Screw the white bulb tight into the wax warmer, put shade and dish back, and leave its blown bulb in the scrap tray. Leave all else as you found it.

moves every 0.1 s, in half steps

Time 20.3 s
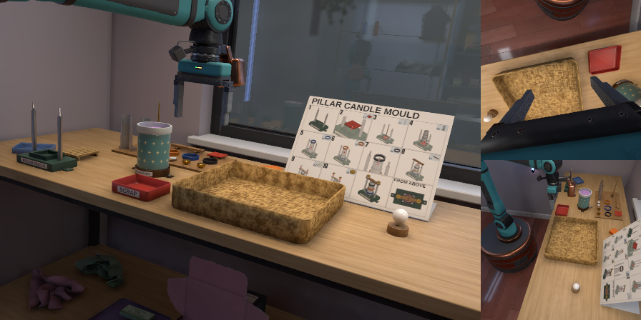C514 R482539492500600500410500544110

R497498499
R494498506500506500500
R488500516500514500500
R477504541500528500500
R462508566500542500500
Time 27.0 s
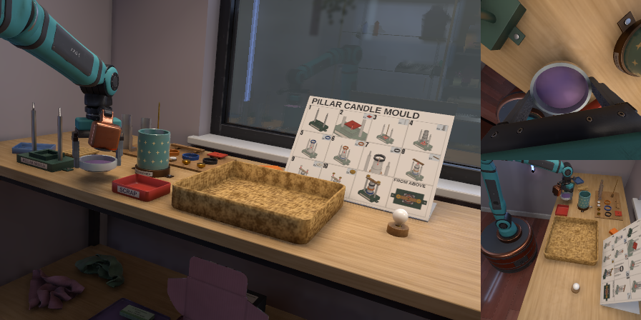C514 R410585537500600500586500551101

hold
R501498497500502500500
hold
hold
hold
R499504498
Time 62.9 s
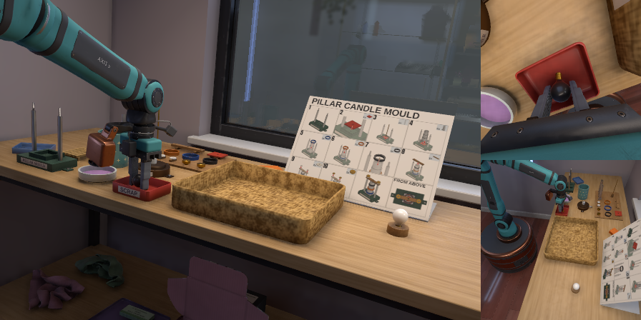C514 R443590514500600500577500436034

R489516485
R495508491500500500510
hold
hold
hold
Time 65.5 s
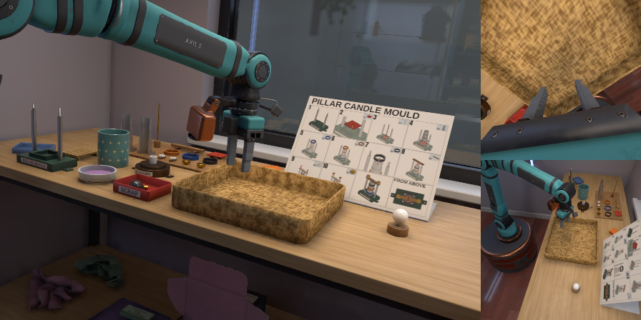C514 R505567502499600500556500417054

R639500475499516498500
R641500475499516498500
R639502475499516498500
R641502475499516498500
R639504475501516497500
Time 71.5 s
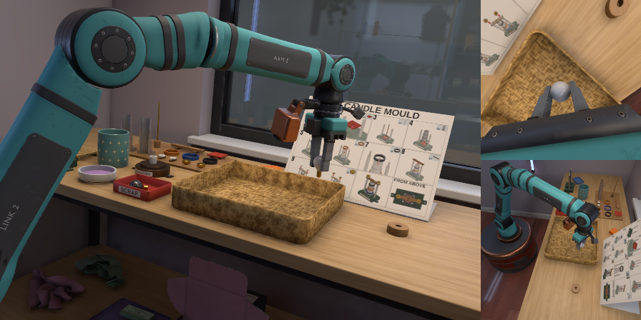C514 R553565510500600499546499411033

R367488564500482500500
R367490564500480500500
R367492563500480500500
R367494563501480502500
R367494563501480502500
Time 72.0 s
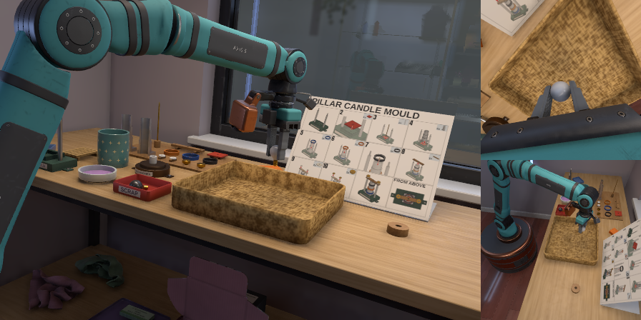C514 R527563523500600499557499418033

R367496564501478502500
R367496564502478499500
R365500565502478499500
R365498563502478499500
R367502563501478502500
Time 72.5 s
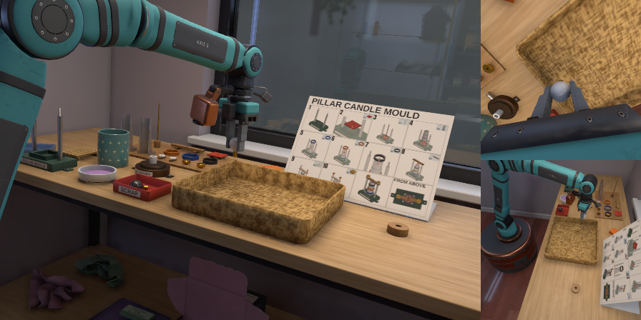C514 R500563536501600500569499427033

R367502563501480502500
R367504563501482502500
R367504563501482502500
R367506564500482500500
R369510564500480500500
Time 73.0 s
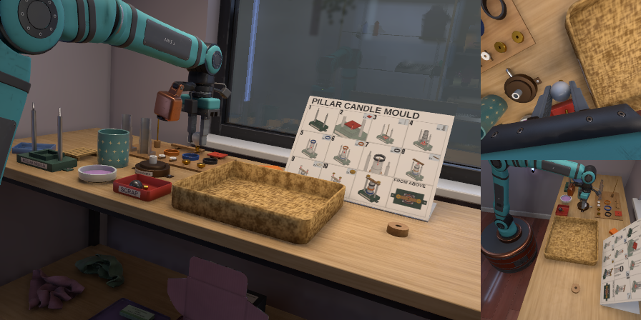C514 R473565549500600499578500437033

R369514564500480500500
R370516561501480502500
R379520556501482502500
R394522550501482502500
R425524534501486502500
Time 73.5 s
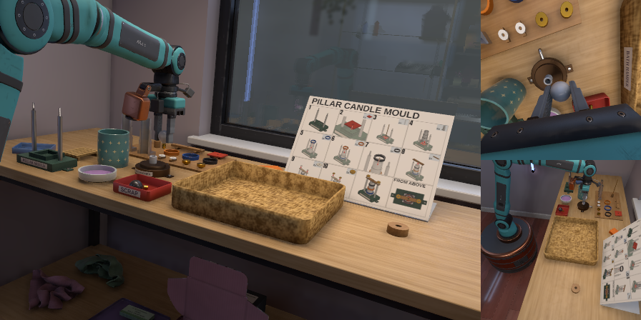C514 R448569562500600499586499448033

R454524521501488502500
R480516508
hold
hold
R499498498
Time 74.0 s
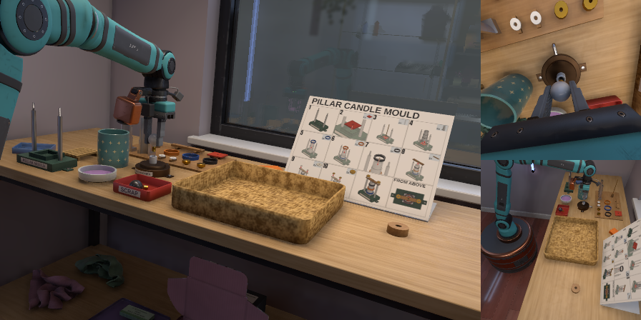C514 R442572565500600499588500453033

hold
hold
hold
hold
R503498497
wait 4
R499506496
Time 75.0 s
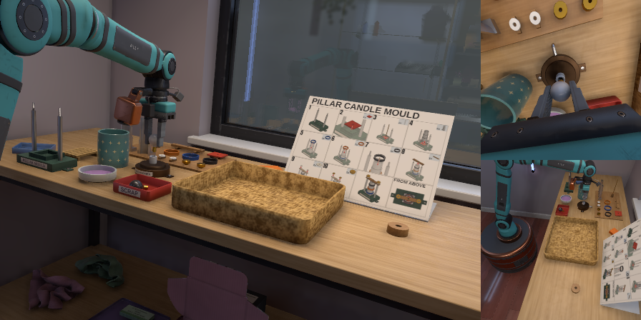C514 R443572565500600499588500453033

R498514494
R499520496
R499522496
R499522498
R499520498
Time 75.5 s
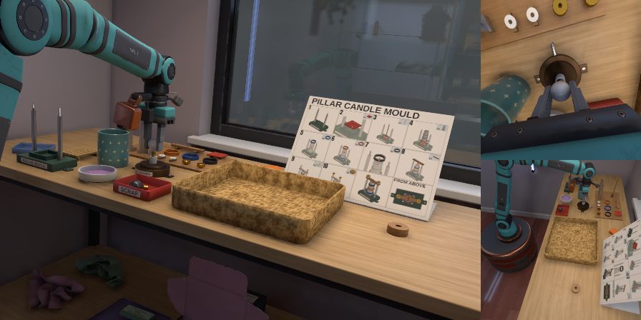C514 R443576564499600499588500453033

hold
hold
hold
R501502497500542500500
R501502497502586499500
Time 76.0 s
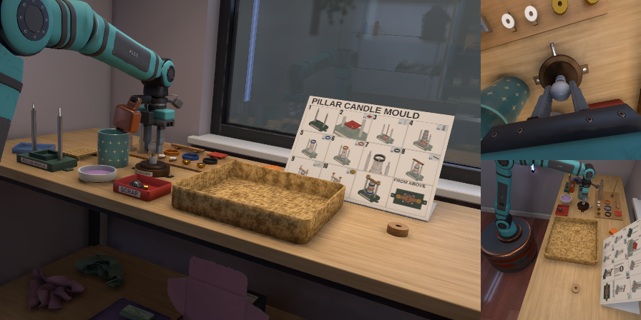C514 R443578564500600499586500450033

R501502497502624499500
R501502497500640500500
R501502497500646500500
R503502497500650500500
R503502497500650500500
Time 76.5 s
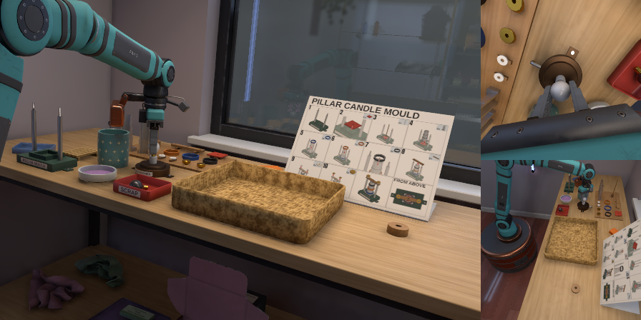C514 R442578565499600500511500401033

R503502497500650500500
R503502497500650500500
R503502495499650498500
R503502495499652498500
R503502495499652498500
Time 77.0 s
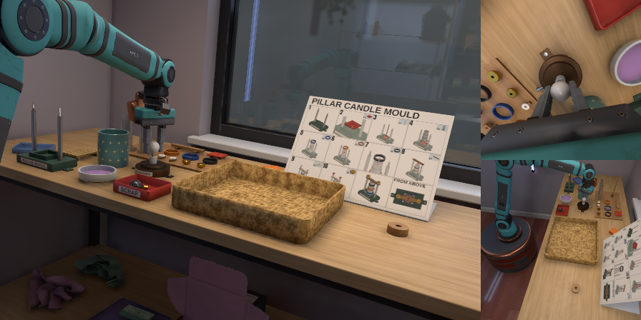C514 R442578565499600500420500440033

R503502495499650498500
R502502493499650498500
R502502493499650498500
R502502493500650500500
R500502494498650501500
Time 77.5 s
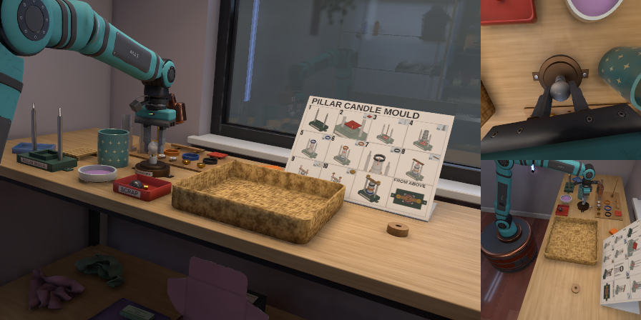C514 R443578565500600501405499530033

R500502494498650501500
R500502494498650501500
R498502494498652501500
R498502494498652501500
R498502494498650501500
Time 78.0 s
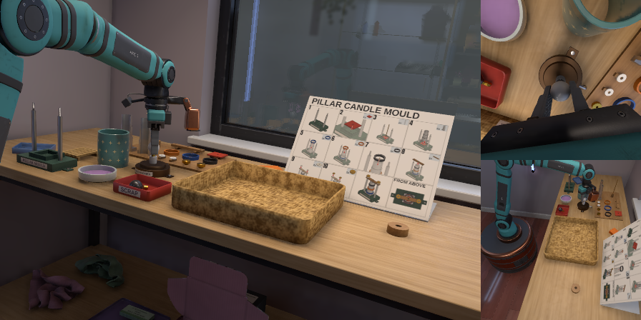C514 R443578565500600501489499599033

R497502497498650501500
R497502497498650501500
R497502497498650501500
R497502499500650500500
R497502499501650502500
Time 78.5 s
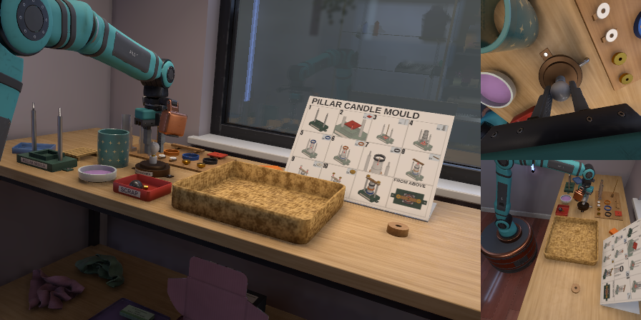C514 R443578564501600500580499560033

R497502499501644502500
R500502500501614502500
R500502500501576502511
R500502500501540502500
R500500500500518500500
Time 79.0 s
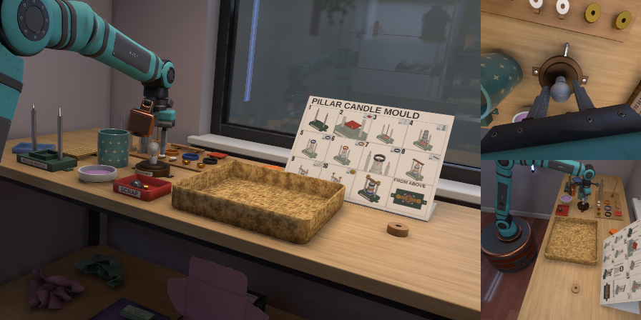C514 R443579565500600499600500491044

hold
R499496498500496500500
R499496498500458500500
R499498498500416500500
R499496498500378500500
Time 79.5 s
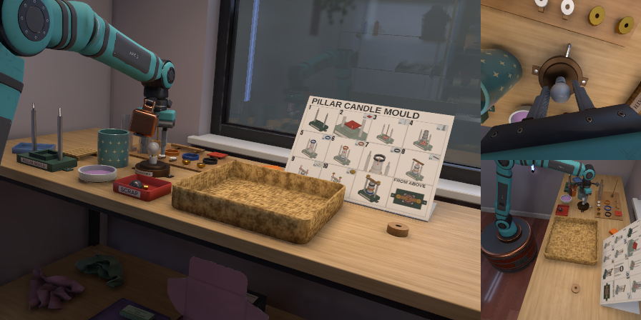C514 R443579565500600499600500507044

R499496498500360500500
R499496498500354500500
R501496497500352500500
R501496497500352500500
R501496497500352500500
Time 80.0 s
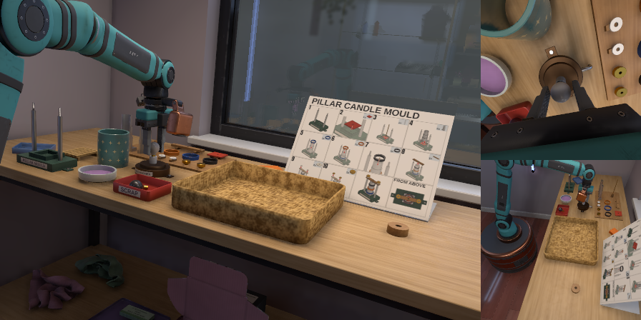C514 R443578565500600499548500588044

R499496498500350500500
R499496498500350500500
R499496498501350502500
R499498498501352502500
R499498498503352501500
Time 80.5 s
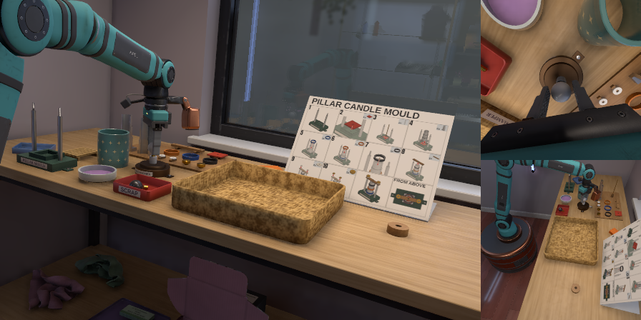C514 R443578565500600500448500585044

R499498498502352499500
R499496498502350499500
R499496498500350500500
R499496498500350500500
R501496497501352502500
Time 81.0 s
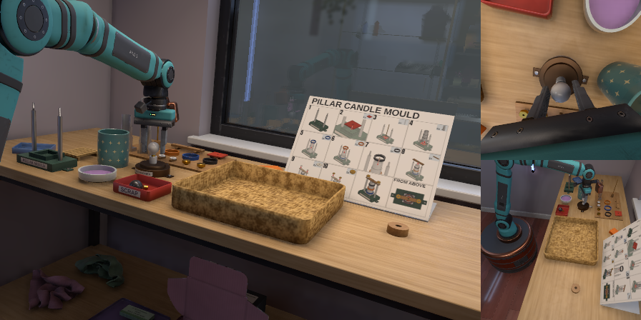C514 R443578565500600500400500498044

R501496497501352502500
R501498497501352502500
R499498498500350500500
R499498498500350500500
R499498498500350500500
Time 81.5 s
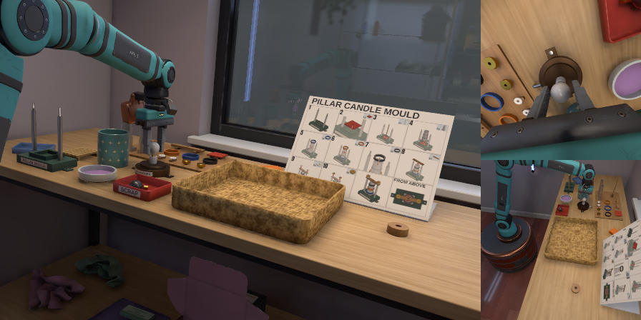C514 R443578565500600500452500412044

R499498498500352500500
R501498497500352500500
R501496497500358500500
R501496497500388500500
R499496498500424500500
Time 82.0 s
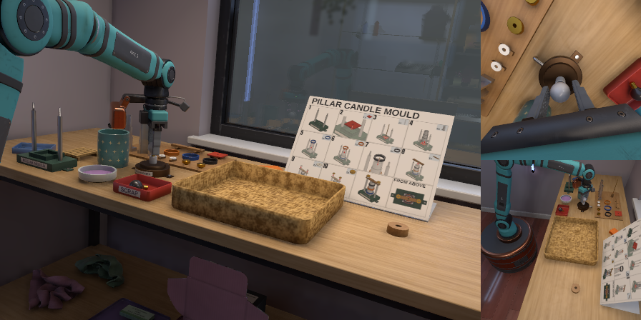C514 R443578565500600500541500409044

R499498498500460500500
hold
hold
R499498498500500500479
hold
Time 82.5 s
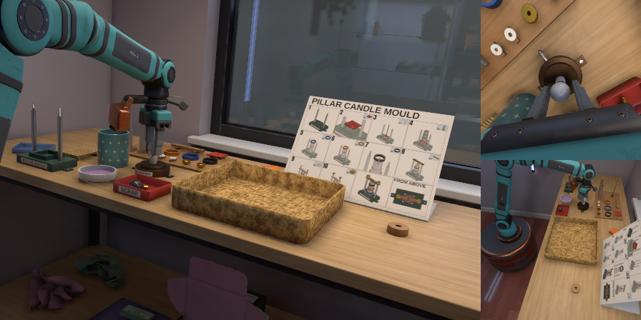C514 R443578565500600500562500422043

hold
hold
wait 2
R501498497500542500500
R501498497500586500500
R501498497500624500500
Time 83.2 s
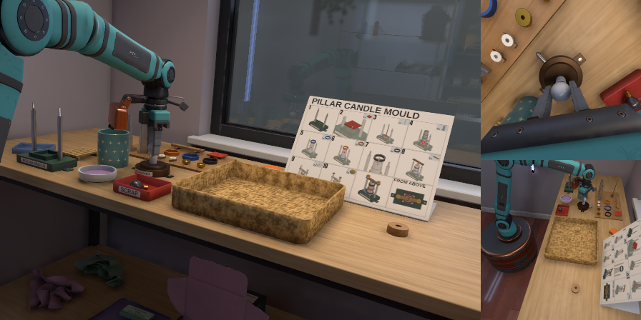C514 R443578565500600500547500412033

R501498497500640500500
R501498497500648500500
R501498497500650500500
R501498497500650500500
R501498497500650500500
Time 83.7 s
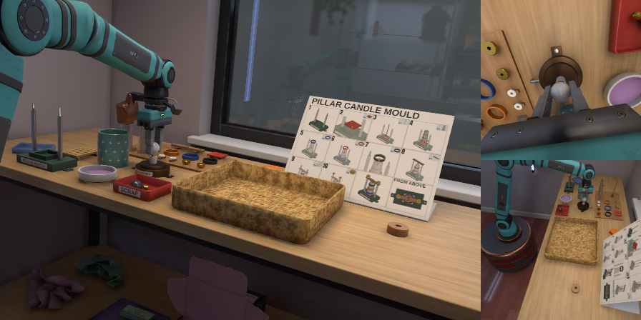C514 R443578565500600500451500413033

R501498496500650500500
R501498496500652500500
R501498496500652500500
R501498496500652500500
R501498496500650500500
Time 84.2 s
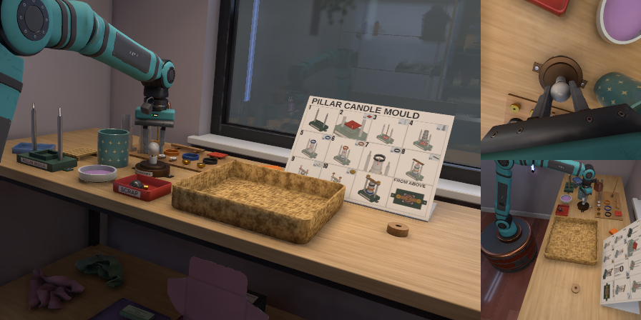C514 R443578565500600500400500499033

R501498496500650500500
R501498496500650500500
R501498496500650500500
R501498496500650500500
R501498496500650500500
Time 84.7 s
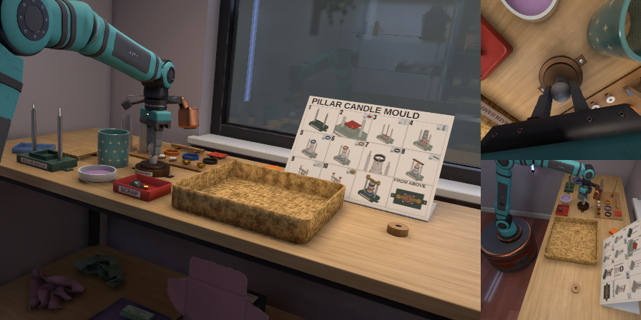C514 R443579565500600500449500586033

R501498496500652500500
R501498496500652500500
R499498496500652500500
R499498498500650500500
R499498498500650500500
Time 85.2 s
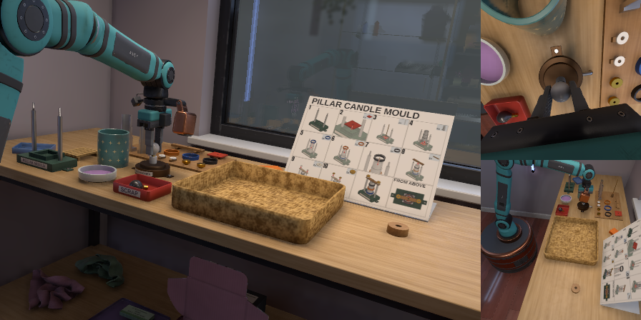C514 R443579565500600500549500587033

R501498497500650500500
R501498497500650500500
R501498497500644500500
R501498497500612500500
R501498497500574500511
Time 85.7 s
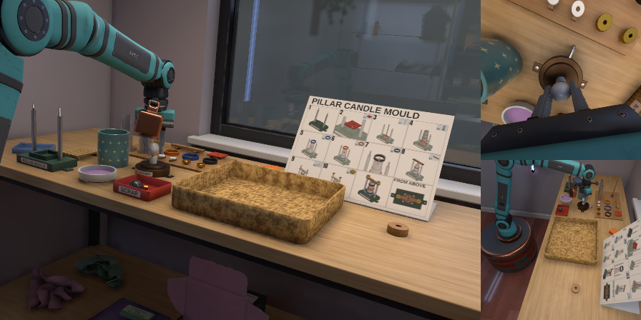C514 R443579565500600500600500505033

R501498497500538500500
hold
hold
R499496498500494500500
R499496498500458500500
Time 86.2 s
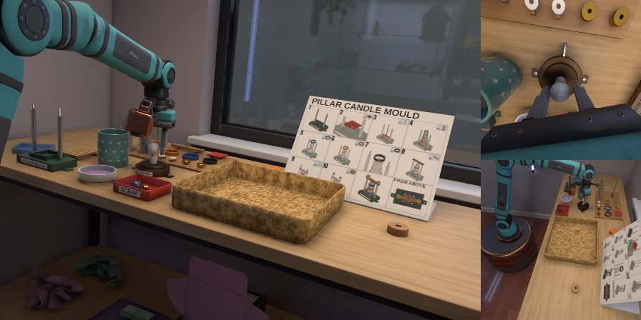C514 R443579565500600500599500489044

R499496498500416500500
R499498498500380500500
R499498498500362500500
R499498498500354500500
R499498498500352500500
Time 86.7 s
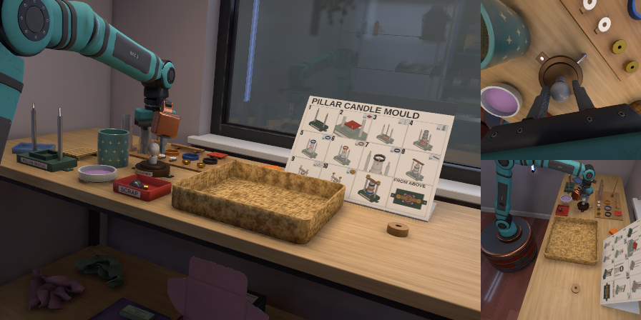C514 R443579565500600500585500552044

R499496498500350500500
R499496498500350500500
R499496498502350499500
R499498498502350499500
R501498497502352499500
